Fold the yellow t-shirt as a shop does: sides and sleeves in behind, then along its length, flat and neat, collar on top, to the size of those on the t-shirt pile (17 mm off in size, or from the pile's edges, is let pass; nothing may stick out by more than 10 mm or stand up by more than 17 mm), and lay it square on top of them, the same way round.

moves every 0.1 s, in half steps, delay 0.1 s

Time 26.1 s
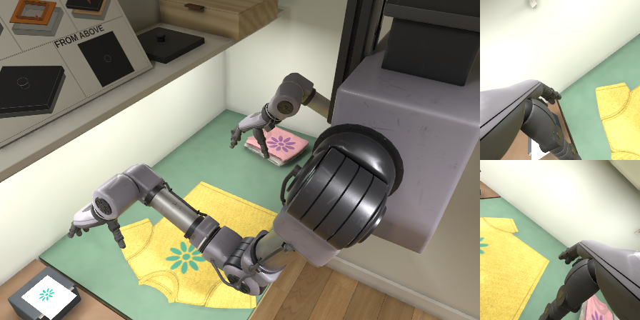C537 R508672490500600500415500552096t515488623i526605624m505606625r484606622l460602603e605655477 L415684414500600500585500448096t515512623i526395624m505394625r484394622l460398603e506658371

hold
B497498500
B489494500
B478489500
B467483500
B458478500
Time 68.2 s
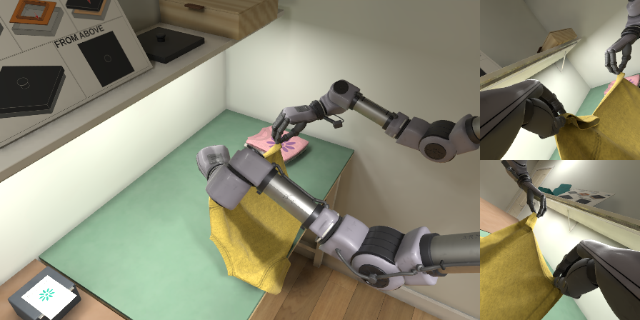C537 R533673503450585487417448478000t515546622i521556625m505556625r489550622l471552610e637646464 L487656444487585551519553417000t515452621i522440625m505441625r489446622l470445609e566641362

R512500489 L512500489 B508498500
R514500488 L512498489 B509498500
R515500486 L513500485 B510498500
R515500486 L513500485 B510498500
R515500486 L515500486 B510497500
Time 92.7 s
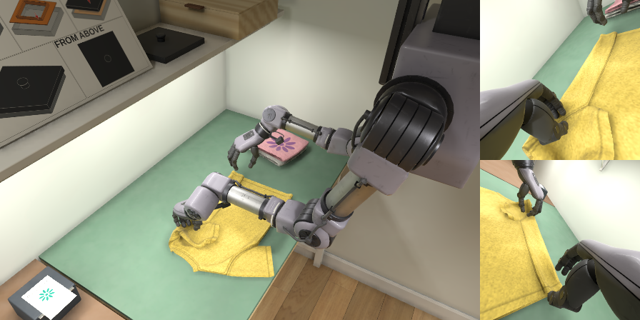C537 R504716524490599498403490477040t515520624i523574625m505574625r487574622l466575610e594663484 L464726460499600502549502413015t516466623i522436625m505434625r488436622l468435609e546662403

L485502481500496500500
L487504480500496500500
L489502482500496500500t500501500
L490502485500496500500
L488504484500496500500
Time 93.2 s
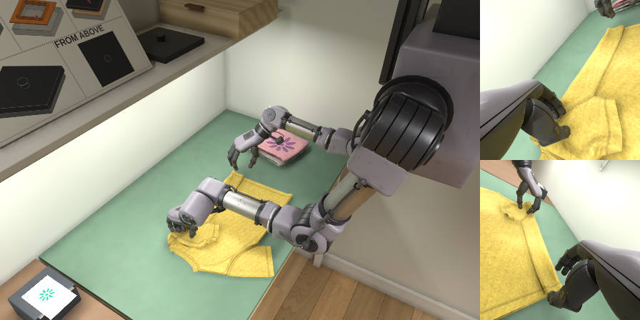C537 R504716524490599498403490477040t515520624i523574625m505574625r487574622l466575610e594663484 L461726455499600502553502415022t515471625i522435626m505434626r488434622l468433609e544662400

L489504482
L490504485500498500500
L492504485500496500500
L492504485
L490504485500496500500
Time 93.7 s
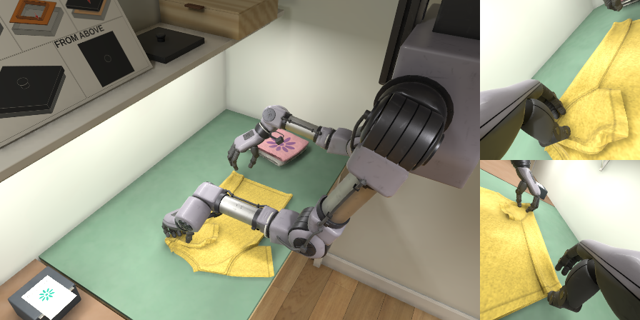C537 R504716524490599498403490477040t515520624i523574625m505574625r487574622l466575610e594663484 L458728450499600502555502417022t515472625i522435626m505434626r488434622l468433609e542663397

L489502486
L489502486500498500500
L489502486498498499500
L489502486498496499500
L489502486
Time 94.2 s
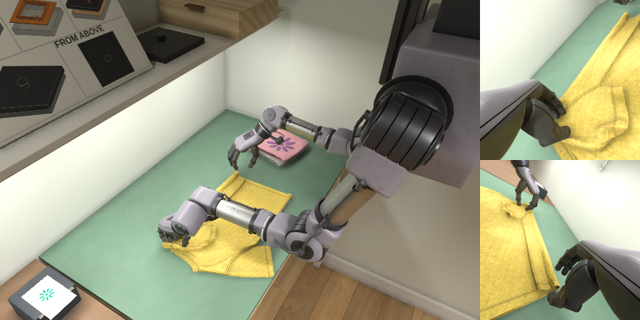C537 R504716524490599498403490477040t515520624i523574625m505574625r487574622l466575610e594663484 L455728447499600501557502418022t516471624i522435626m505434626r488434622l468433609e540663395

L491502487500498500500t499501500
L493502489500498500500
L494502492500498500500
L494502492500498500500m500500499
Lr500501500
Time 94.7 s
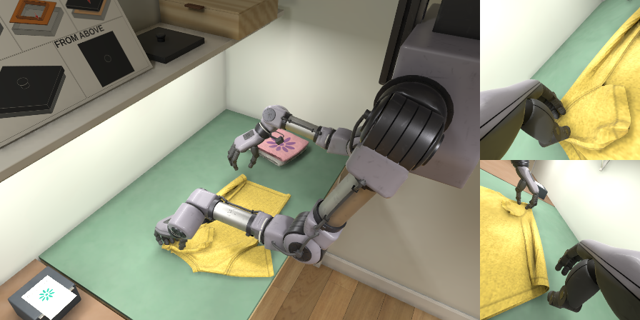C537 R504715524490599498403490477040t515520624i523574625m505574625r487574622l466575610e594663484 L453728445499600501559502419022t515472624i522435626m505435626r488434622l468433609e539663393

hold
Lt499501500
hold
L499500498i500499500
Lm500500501
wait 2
Lr500499500
L501496498t499502500
L501490498
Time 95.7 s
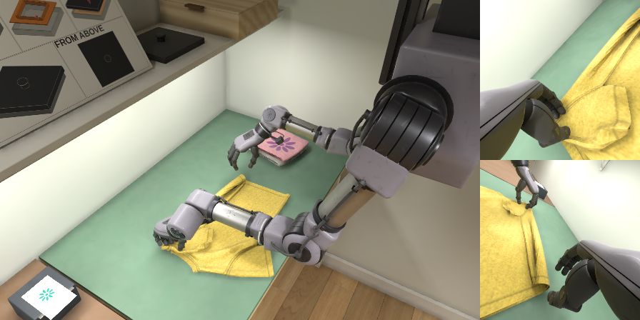C537 R504715524490599498403490477040t515520624i523574625m505574625r487574622l466575610e594663484 L453728444499600501559502419022t515472624i522434626m505434625r488434622l468433609e538663393

L501484498501498502500t499503500i500499500m500499500r500498500l500499500
L500478500t500501500
L502474499502500501500i500498500m500498500l500498500
L503472497502500501500t501501500i500498500m500498500r500499500
L506472493504500501500
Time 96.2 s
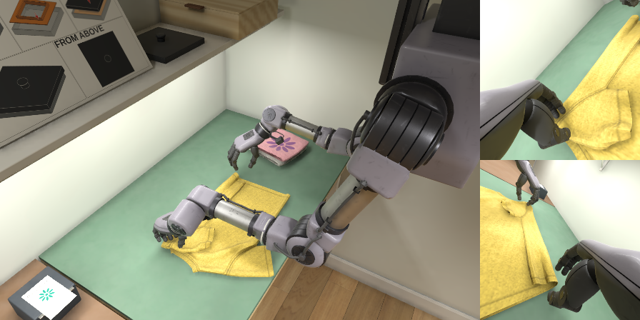C537 R504715524490599498403490477040t515520624i523574625m505574625r487574622l466575610e594663484 L453722444498600502560503420026t514474624i522433626m505433626r487432622l468432609e540664392

L511472491503502503500t501502500i500498500m500497500r500498500l499498500
L512472487503504503500t500501500m500499500
L516474482504504501500t500503500i500497500m500497500r500497500l499497500
L516476480504502501500t500501500i500499500m500499500r500499500l500499500
L516480480504502501500t500503500i500497500m500497500r500497500l499497500
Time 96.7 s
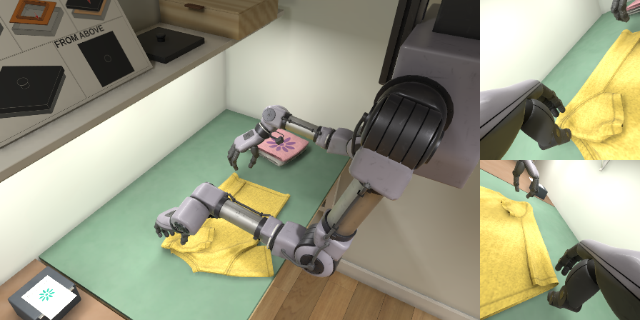C537 R504715524490599498403490477040t515520624i523574625m505574625r487574622l466575610e594663484 L456715440496600506558507419032t515477624i523430626m505430626r487430622l467429609e544665387

L516482482504504501500t500501500i500499500m500499500r500499500l500499500
L518482480t500503500i500497500m500497500r500497500l499497500
L520484481502502501500t500501500i500499500m500499500r500499500l500499500
L521486479t500503500i500497500m500497500r500497500l499497500
L521488477500504500500t500501500i500499500m500499500r500499500l500499500
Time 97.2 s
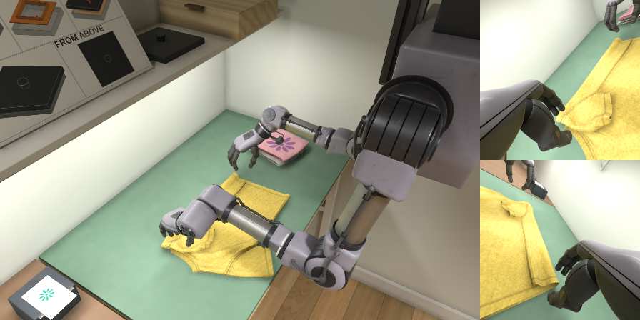C537 R504715524490599498403490477040t515520624i523574625m505574625r487574622l466575610e594663484 L461710435494599508556510418037t515479624i523427626m505427626r487427622l466426609e549667380

L520490481t500503500i500497500m500498500r500497500l499497500
L520492483500502500500t500501500i500499500r500499500l500499500
L517494484t500502500i500498500m500498500r500498500l500498500
L514496488500502500500
L511498493
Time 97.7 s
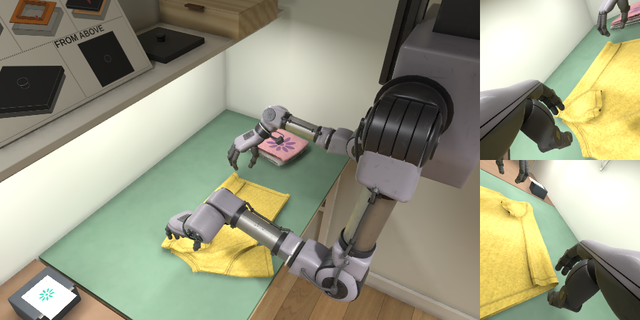C537 R504716524490599498403490477040t515520624i523574625m505574625r487574622l466575610e594663484 L467708430494599508554510417042t515481624i523424626m505424626r487424622l466424609e554667373

L506500495
L502500499
hold
L500500500
hold
hold
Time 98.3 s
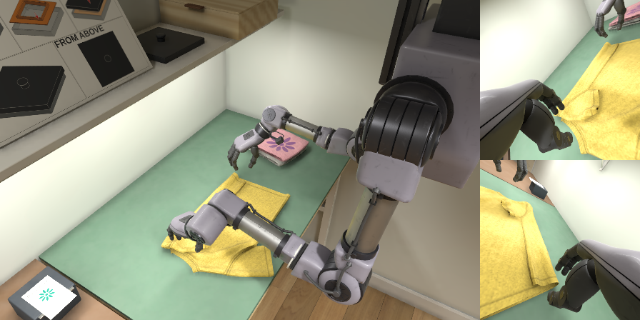C537 R504716524490599498403490477040t515520624i523574625m505574625r487574622l466575610e594663484 L468708429494599508554510416043t515482624i523424626m505424626r487424622l466423609e555667372

Lt515495501i501490500m500495501r500499500
Lt541473493i503466495m500483502r499488501l499496499
Lt553451477i506447483m500449495r497466498l497487498
Lt538435460i506449476m500433479r495447487l493469488
Lt505437456m500448479r495447476l492465482
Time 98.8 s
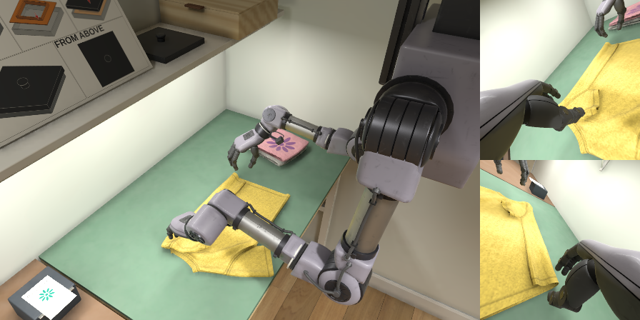C537 R504716524490599498403490477040t515520624i523574625m505574625r487574622l466575610e594663484 L468708429494599508554510416049t564450613i527382617m505390627r485401623l464415608e555667372

Lt486458471m500475484l493470480
Lt484480487i501494494m500493494r499490492l497489492
Lt495498500i499508507m500505504r500502502l499496496
Lt496512508i496537524m500542519r503527517l502508506
Lt490527512i492571527m500588505r507569513l508538514
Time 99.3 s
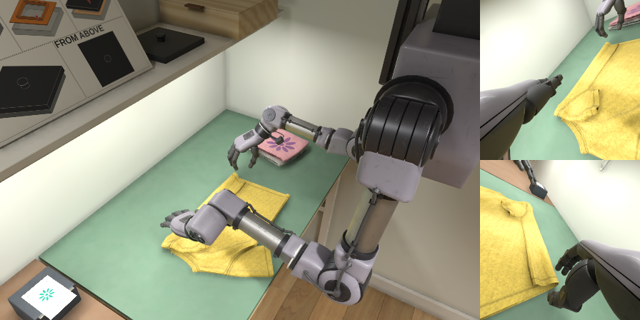C537 R504716524490599498403490477040t515520624i523574625m505574625r487574622l466575610e594663484 L468708429494599508554510416025t559399577i529364605m505355610r481362604l457383590e555667372

Lt478539509i492580514m500593468r508593478l515572497
Lt466547497i494558501m500562449r505572452l514569469
Lt474533495r502532452l508542457
Lt485518496
Lt493503495r500500492
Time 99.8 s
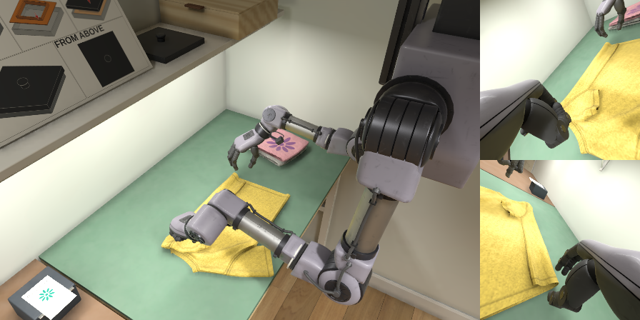C537 R504716524490599498403490477040t515520624i523574625m505574625r487574622l466575610e594663484 L468708429494599508554510416000t525454584i521450625m505456575r489460569l473463563e555667372

Rl500499500 Lt498501497i500503499m500500499r500500497l500500496
L498500501502500501500t498502499
R501502498501500498500 L495502503t498502499
R502504494501500496500 L491506503503500503500t499501498
R502504492501500496500 L486508504505500504500t499500498
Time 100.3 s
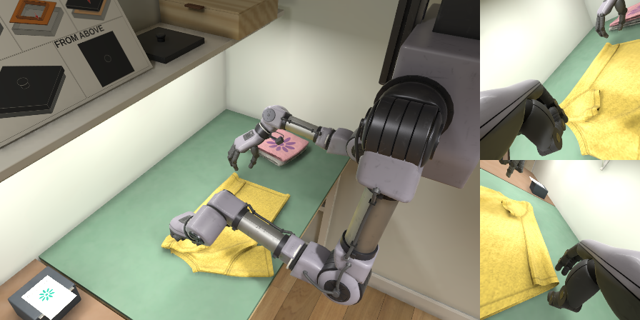C537 R504716524491600498403491477040t515519624i523574625m505574625r487574622l466574610e594663483 L467708430494599509554511416000t522456582i520453625m505456575r489460566l473463559e555667372

R503506490502500494500 L481512507507500504500
R503506488502500492500 L476516510507500504500
R503508488500500492500 L476518510507500504500
R505512489500500492500 L476520510509500505500
R505512489502500492500 L478522510507500506500
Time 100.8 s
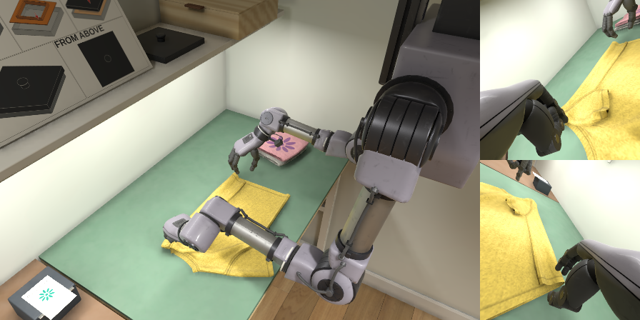C537 R505718521497600499403497477040t515519624i523574625m505574625r487574622l466574610e592663481 L461712432490598516553518417000t521456580i520453625m505456575r489460566l473463559e551667372

R503512488502500492500 L479524508507500504500
R502512492502500492500 L483524508505500504500
R502514494502500492500 L486524506503500503500
R501514496502500494500 L489524507
R501514496502500494500 L492526506502500501500
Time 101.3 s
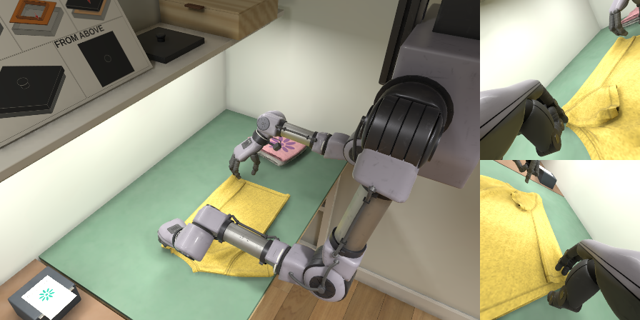C537 R507722519504600501403505477040t515519624i523574625m505574625r487574622l466574610e590662478 L456719435487597520552524418000t521456580i520453625m505456575r489460566l473463559e547666373

R501514498502500494500 L493526504
R499514498501500496500 L493528504
R501514498501500496500 L495528503
R501514498501500496500 L497524503
R501512498501500496500 L498520501
